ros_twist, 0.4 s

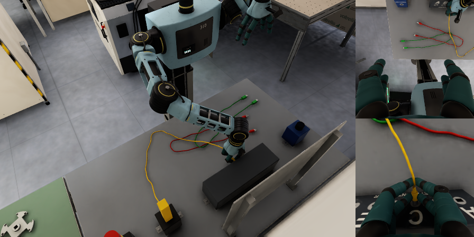R 542 -100 52, -1 0 -100, 7 100 0, 0, tips 19 -5 131, 19 5 131, -19 12 130, -19 -11 130. L 315 143 458, 0 0 -100, 0 -100 0, 112, tips 19 66 131, 19 -66 131, -19 -66 131, -19 66 131. Base. Camera 847 -512 966, -54 28 -79, 53 84 -6

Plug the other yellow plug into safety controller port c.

right_twist: {linear: {x: 0.002, y: 0.001, z: 0.000}, angular: {x: 0.00, y: 0.00, z: 0.00}}
right_gripper: {position: 0.000}
right_thumb: {thumb_x: 0.000, thumb_y: 0.000, thumb_z: 0.000}
right_index: {index_x: 0.000, index_y: 0.000, index_z: 0.000}
right_middle: {middle_x: 0.000, middle_y: 0.000, middle_z: 0.000}
right_ring: {ring_x: 0.000, ring_y: 0.000, ring_z: 0.000}
left_twist: {linear: {x: 0.001, y: 0.000, z: 0.000}, angular: {x: 0.00, y: 0.00, z: 0.00}}
left_gripper: {position: 0.112}
left_thumb: {thumb_x: 0.000, thumb_y: 0.000, thumb_z: 0.000}
left_index: {index_x: 0.000, index_y: 0.000, index_z: 0.000}
left_middle: {middle_x: 0.000, middle_y: 0.000, middle_z: 0.000}
left_ring: {ring_x: 0.000, ring_y: 0.000, ring_z: 0.000}
cmd_vel: {linear: {x: 0.000, y: 0.000}, angular: {z: 0.000}}
